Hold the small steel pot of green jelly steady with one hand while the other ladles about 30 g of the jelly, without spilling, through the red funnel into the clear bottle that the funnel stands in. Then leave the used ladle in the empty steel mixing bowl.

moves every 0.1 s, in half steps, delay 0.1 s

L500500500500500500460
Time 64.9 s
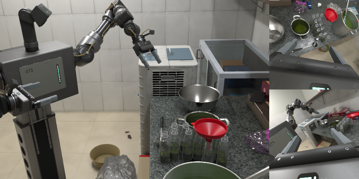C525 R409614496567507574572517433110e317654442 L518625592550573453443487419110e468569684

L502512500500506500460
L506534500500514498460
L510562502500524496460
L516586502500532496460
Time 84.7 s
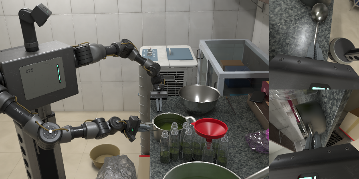C525 R510706567581538544464592487006e399672505 L529723643500569428400500500005e475633694

hold
hold
L498478498502498500500
L494452498504494500500
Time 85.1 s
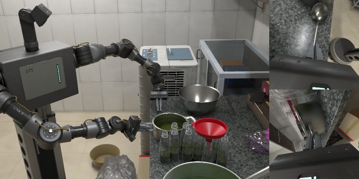C525 R510706567581539544463592486006e399672504 L529723643500569428400500500005e475633694

L490420496508490500500
L488398496510488500500e443468538
L488386494512488502500e447472534
L490386488512486502500
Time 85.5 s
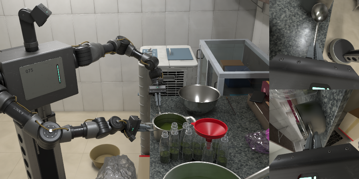C525 R510706567581539544463592486006e399672505 L527710642504573432400500494005e468627700

L493396466516482504500
L498410440522478505500
L501430416526476507500
L507446402526476507500
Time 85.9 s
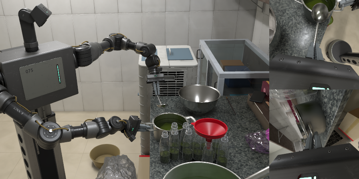C525 R510706567581539544463592486006e399672505 L525690637511580441402500482005e462623703

L509460396526476507500
L511466394526476509500
L513472392528476511500
L513478398526478511500
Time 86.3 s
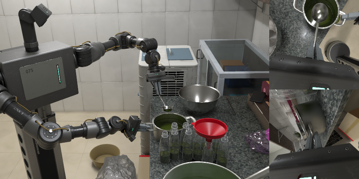C525 R510706567581539544463592486006e399672504 L526681618515590458406500467005e477619694

L510486424520484509500
L505494454512490506500
L501500474508494504500
Re496504500 L499502476506496504500e527490465
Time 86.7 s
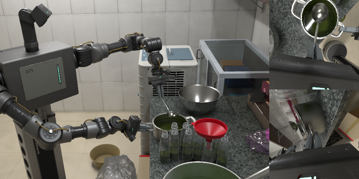C525 R510706567581539544463592486006e399672504 L528679603513595473410500456005e495617676

R498500500e496504500 L503502476506496506500e525478465
Re496504500 L505498478508494504500e521470467
L505498480508494504500e521470465
L503500478510494504500
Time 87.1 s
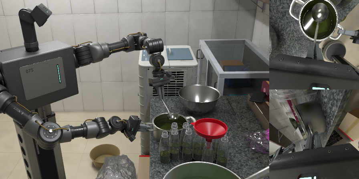C525 R510706567581539544463592486006e399672504 L529679599511597478412500453005e500614670

L505516470514494510500
L507534462522492513500e545460407
L507552464524492515500e543464401
L507560472524494513500
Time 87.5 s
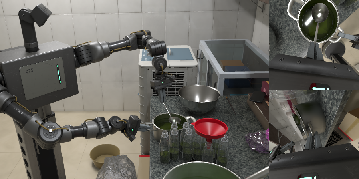C525 R510706567581539544463592486006e399672504 L530682594507599488414499449005e506608658

L504560486514496508500
L500552494506498504500
L498544502
R498500500504500498500 L498538502
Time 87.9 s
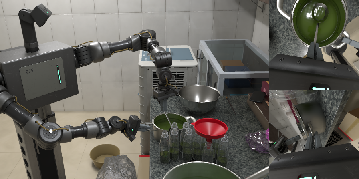C525 R510706567581539544463592486006e399672504 L531693590501600499415500447005e511607645

L500526500
hold
hold
hold
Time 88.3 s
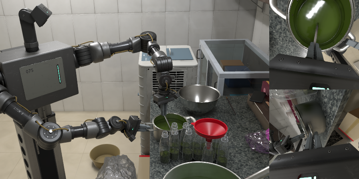C525 R510706567581539544463592486006e399672504 L531699590501600499415500447005e512609644

hold
hold
L498486500
L498472500
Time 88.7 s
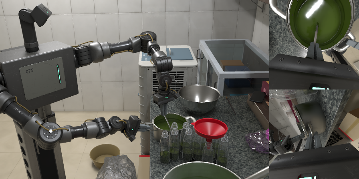C525 R510706567581539544464592486006e399672504 L531699590500600499415500447005e512609644

L498462500
L500462500
R498500498 L500462500
L500460498
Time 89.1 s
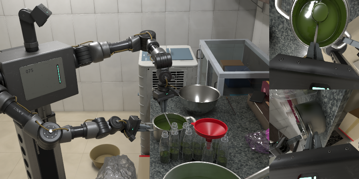C525 R510706567581539544464592486006e399672504 L531693590501600499415500447005e511607645

L498456500e496472500
L498452498e494464502
L498448500500500498500e492464506
L498450502498500498500e490472512
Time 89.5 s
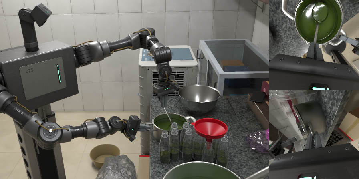C525 R510706567581539544464592486006e399672505 L531685590501600499415500447005e510602646

L498458504492500494500e485482530
L494470508486500492500e481498545
L492480510484500488500
L492484508482500489500
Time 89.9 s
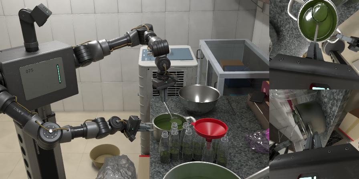C525 R510706567581538544464592486006e399672504 L530677591504600494415500447005e508599651

L494488506484500490500
L494490504488500492500
L496494502494500494500
hold
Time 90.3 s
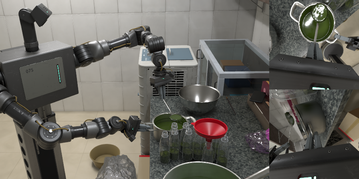C525 R510706567581539544464592486006e399672504 L529675593510598484415500447005e504604661

hold
hold
hold
hold
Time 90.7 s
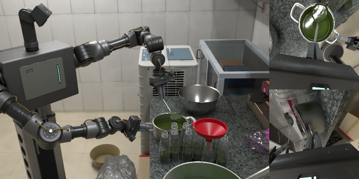C525 R510706567581539544464592486006e399672504 L529675593511598483415500447005e504604662

hold
hold
hold
hold
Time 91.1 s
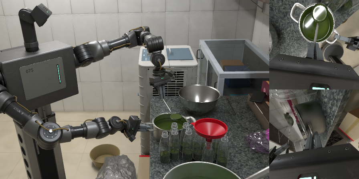C525 R510706567581539544464592486006e399672504 L529675593511598483415500447005e504604662

hold
hold
hold
hold
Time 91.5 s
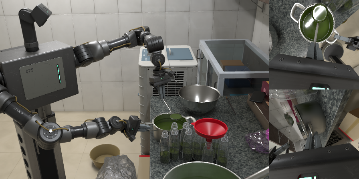C525 R510706567581539544464592486006e399672504 L529675593511598483415500447005e504604662

hold
hold
hold
hold
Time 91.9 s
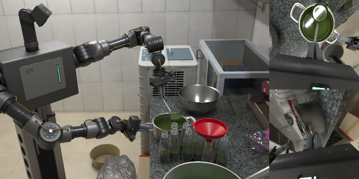C525 R510706567581539544464592486006e399672504 L529675593511598483415500447005e504604662

hold
hold
hold
hold
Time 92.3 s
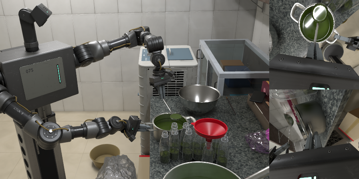C525 R510706567581539544464592486006e399672504 L529675593511598483415500447005e504604662

hold
hold
hold
hold
